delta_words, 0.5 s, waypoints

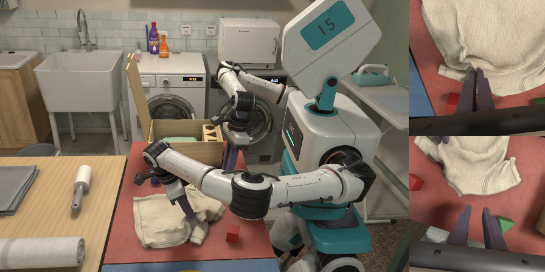R 100 651 892, -13 99 -6, -26 3 96, 23. L -23 718 752, 35 93 10, -26 0 97, 4. Base. Camera 773, 2 50 87, 100 -3 0

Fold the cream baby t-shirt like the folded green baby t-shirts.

R right 0 L left 24 down 12 near 7 tipnear 1 tipleft 4 open 1
